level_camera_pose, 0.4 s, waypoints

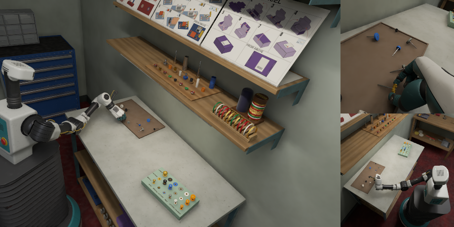R -215 1166 1560, 25 91 34, 80 0 -59, 8, tips 15 29 124, 16 61 125, 7 43 72, -10 40 65, -22 39 58. Base. Camera 1189, 7 57 82, 99 -13 0
R446791640525591534580500441008t500500500i500500500m500500500r500500500l500500500 B500500500

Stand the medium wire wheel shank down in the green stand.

R453784630522594525582496443000t501508498i501493498m500500496r500500496l501501497
